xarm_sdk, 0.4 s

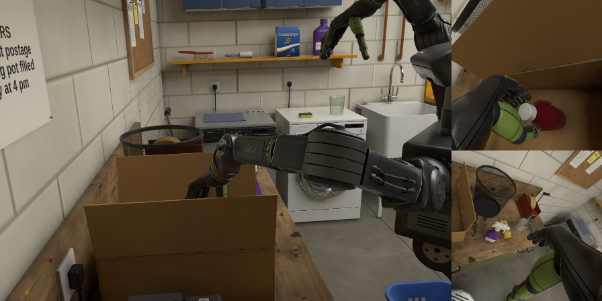R 290 60 1421, 0 0 -100, 100 0 0, 96, tips 15 -12 123, 21 106 124, 4 106 125, -13 107 122, -28 104 102. L 472 405 1038, 0 8 -100, -99 15 1, 45, tips 15 -17 124, 21 -76 126, 4 -77 126, -12 -77 122, -27 -79 109. Camera -163 1059 1479, 63 -72 -28, -76 -65 -3
right.set_servo_cartesian([290.0, 60.0, 1420.9, -180.0, 0.0, 89.9])
right.set_gripper_position(850)
right.move_thumb(14.9, -12.0, 123.1)
right.move_index(21.1, 105.6, 124.2)
right.move_middle(3.9, 106.3, 125.3)
right.move_ring(-12.6, 106.7, 121.6)
right.move_little(-28.2, 104.3, 102.2)
left.set_servo_cartesian([472.2, 404.7, 1037.6, 179.3, 4.8, -98.9])
left.set_gripper_position(398)
left.move_thumb(15.5, -16.6, 124.1)
left.move_index(21.5, -76.5, 125.7)
left.move_middle(4.3, -76.7, 125.5)
left.move_ring(-12.4, -77.0, 121.7)
left.move_little(-27.4, -79.2, 109.4)

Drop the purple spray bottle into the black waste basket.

right.set_servo_cartesian([290.2, 59.8, 1421.0, -180.0, -0.1, 89.9])
left.set_servo_cartesian([468.3, 393.8, 1119.6, 180.3, 3.7, -96.6])
left.set_gripper_position(553)
left.move_thumb(15.4, -7.8, 125.1)
left.move_index(21.5, -85.3, 125.7)
left.move_middle(4.3, -85.5, 125.5)
left.move_ring(-12.4, -85.8, 121.7)
left.move_little(-27.4, -87.8, 109.3)
